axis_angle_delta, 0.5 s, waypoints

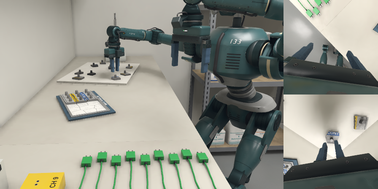R 324 -548 70, 0 0 -100, -99 -14 0, 24. L 480 129 226, 0 0 -100, 0 -100 0, 110. Base. Camera 1087 655 391, -59 -74 -31, -78 62 0

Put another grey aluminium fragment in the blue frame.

right position: -0.3 -0.2 -0.8; rotation: 0.13 0.71 -0.69 0.8
left position: 0.0 0.0 0.0
base: 0.0 0.0 0.0
